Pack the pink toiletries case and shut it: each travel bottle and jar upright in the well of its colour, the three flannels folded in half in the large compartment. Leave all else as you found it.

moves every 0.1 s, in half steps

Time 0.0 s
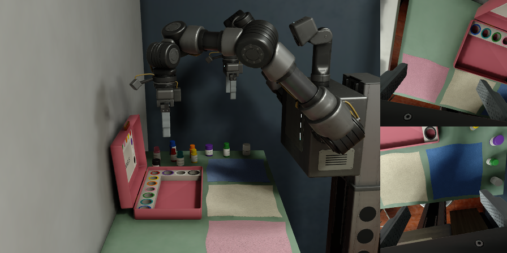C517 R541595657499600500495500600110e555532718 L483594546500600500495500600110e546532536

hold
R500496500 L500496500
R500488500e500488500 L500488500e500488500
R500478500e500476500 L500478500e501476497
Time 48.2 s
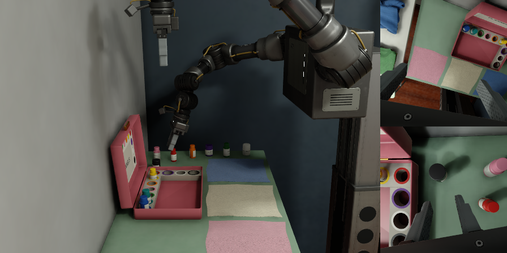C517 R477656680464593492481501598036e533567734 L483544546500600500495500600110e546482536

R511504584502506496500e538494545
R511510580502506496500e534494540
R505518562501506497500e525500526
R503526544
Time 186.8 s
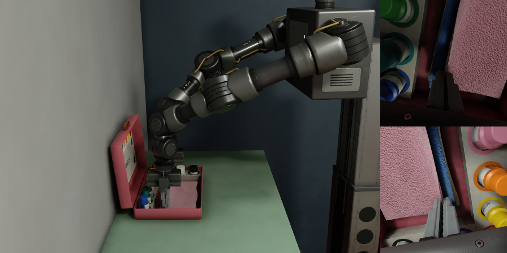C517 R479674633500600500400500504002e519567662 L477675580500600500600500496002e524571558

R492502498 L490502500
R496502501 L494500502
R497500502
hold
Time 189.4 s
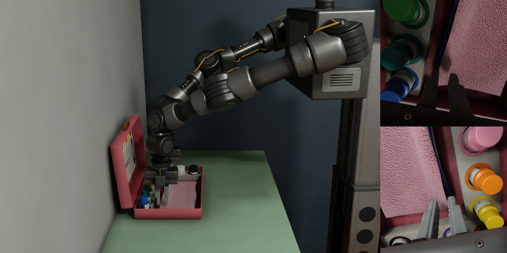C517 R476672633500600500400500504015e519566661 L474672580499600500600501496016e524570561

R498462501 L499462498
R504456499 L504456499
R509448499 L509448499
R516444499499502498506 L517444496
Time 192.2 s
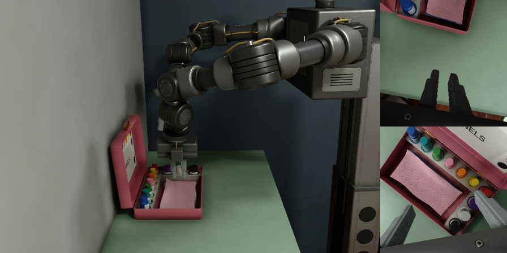C517 R480622624480595477424500565094e514540696 L491628537501597525600500496016e537539486

R474476401479486526500e498532475
R465460374473488535500e500550471
R459440361468492541500e502558467
R454416357464498546500e505564458
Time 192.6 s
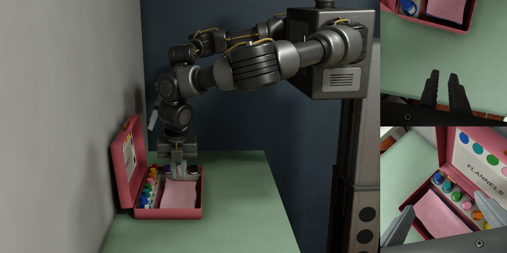C517 R473612597460581457420492560094e514548689 L491628537501597525600500496016e537539486

R447398369462506547500e510574454
R441386395463520545500e516582453
R435384433465534541500e524588450
R435396479471546529500e530588451
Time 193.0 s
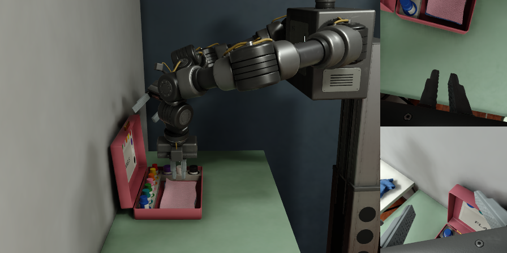C517 R461589578432553450435487575094e517564678 L491628537501597525600500496016e537539486

R438422525478556515500e535586452
R446458563486562500500e541584453
R462498591492562484500e543576456
R482532602497558471500e544566461
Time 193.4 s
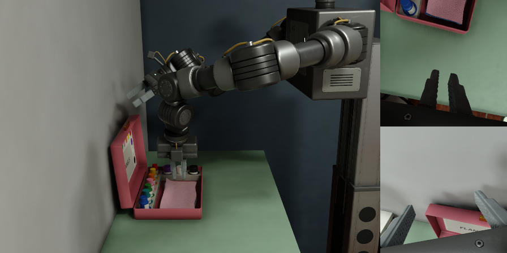C517 R451582591418553478471496596094e526582668 L491628537501597525600500496016e537539486

R502556603500550461500e541556465
R520570593501542456500e539548469
R530572576501534458500
R536566560501524463500
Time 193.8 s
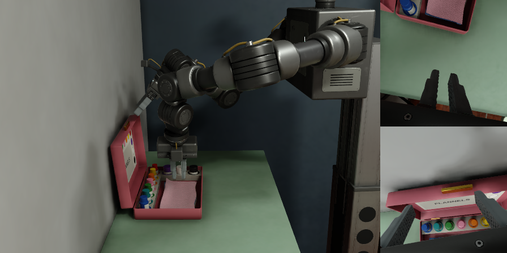C517 R455596609435576498498501600094e534593661 L491628537501597525600500496016e537539486

R531548542501516470500
R521528524500510483500
R510512510500504493500
R502504503
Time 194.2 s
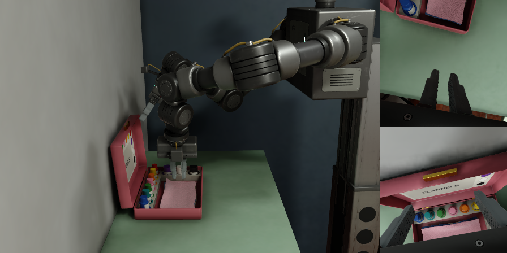C517 R458601614444583502504500600094e538596658 L491628537501597525600500496016e537539486

R500500500
hold
hold
R496500501501500497500
R491502501
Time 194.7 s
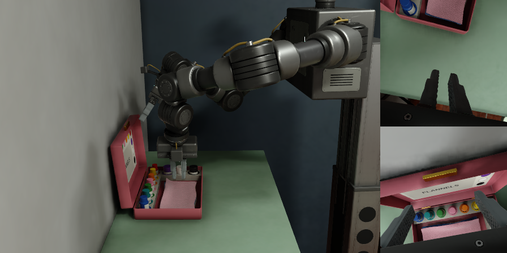C517 R458602614445583502504500600094e537596658 L491628537501597525600500496016e537539486

R481506501501500494500
R472510502499502491500
R462512501498502487500
R458512502498500487500
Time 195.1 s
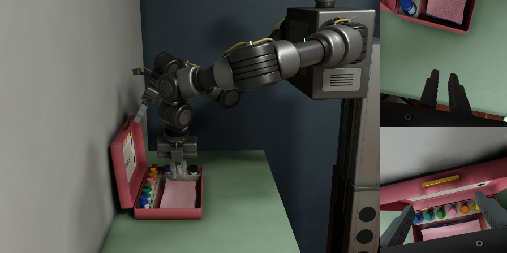C517 R452604614450587502505500600094e534591655 L491628537501597525600500496016e537539486

R462514501499498488500
R468514502500500490500
R475512502500500493500
R482512502
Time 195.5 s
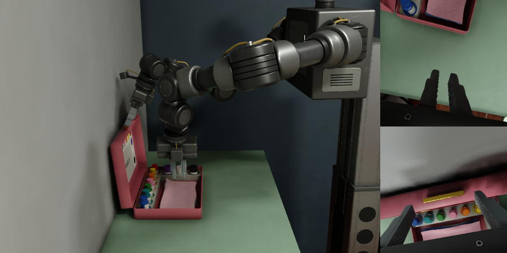C517 R445606614457590502504500600094e530584652 L491628537501597525600500496016e537539486

R489516502499500498500
R491514501
R493512500
R496510501
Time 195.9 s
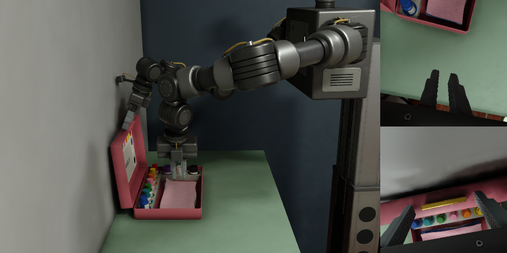C517 R443610614458591502504500600094e529583652 L491628537501597525600500496016e537539486

R498508501
R498506501
hold
hold
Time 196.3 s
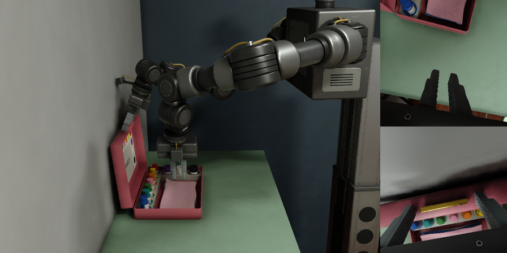C517 R442611614458591501504500600094e529583652 L491628537501597525600500496016e537539486

hold
R500500500500500500497
hold
hold
R500500500500500500497
